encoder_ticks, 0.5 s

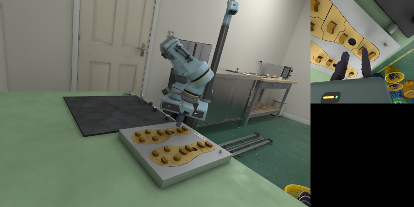R joints 13 62 55 69 -87 93 -87, 695 100 75, 5 -18 -98, -98 -22 -1, 33. Torso joints 402. Camera 1356 172 336, -92 -25 -31, -31 94 17
2191,2753,2676,2829,1055,3105,1058,33,402

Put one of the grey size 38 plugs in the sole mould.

2329,2722,2760,3023,1129,3022,1509,33,402
